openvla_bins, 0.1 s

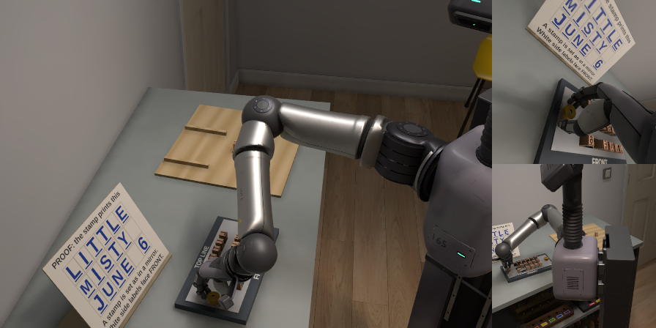R -64 265 1137, 0 80 60, -78 -38 50, 29, tips 12 18 104, 20 60 105, 5 60 106, -8 35 47. Base. Camera 935, 0 -80 -61

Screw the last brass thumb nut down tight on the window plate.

128 128 128 128 93 101 99 128 128 128 128 129 128 128 128 128 128 127 130 128 128 128
